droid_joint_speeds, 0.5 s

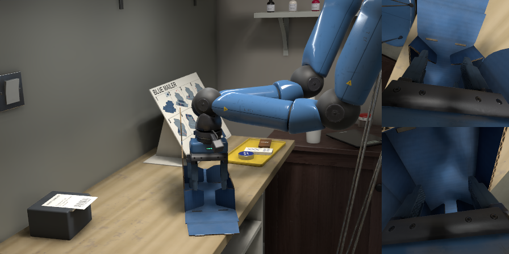R joints -19 17 72 11 -86 -78, 505 -25 40, -2 20 -98, -99 -11 0, 84. L joints -19 13 83 0 -96 -64, 494 70 71, 1 0 -100, 99 11 1, 65. Torso joints 816. Base. Camera 427 1293 541, 9 -97 -25, -100 -8 -3

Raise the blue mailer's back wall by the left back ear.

[0.39, -0.09, 0.47, -0.11, -0.39, 0.63, 0.95, 0.00, 0.00, -0.01, 0.00, 0.00, 0.00, 0.29, 0.000, 0.000, 0.000, 0.000]
